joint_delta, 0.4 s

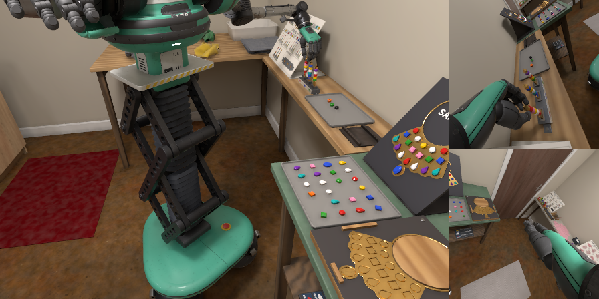R joints 66 111 -33 127 103 -76 25, 342 -377 1263, 0 0 -100, 100 0 0, 30, tips 55 104 74, 27 143 97, 5 153 102, -18 145 97, -40 123 85. L joints -45 47 73 55 95 -88 -93, 60 726 920, 1 0 -100, -95 32 -1, 11, tips 15 -34 124, 20 -63 126, 4 -56 125, -13 -55 122, -28 -57 109. Torso joints 352. Base. Camera 799 -507 1334, -62 57 -55, 70 72 -4

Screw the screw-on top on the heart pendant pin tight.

R499499501499500499500499i500500500m500500499r500500500l500500500 L471374529697432666813514t500506500i500496500m500490501r500488500l500488500 B500500500
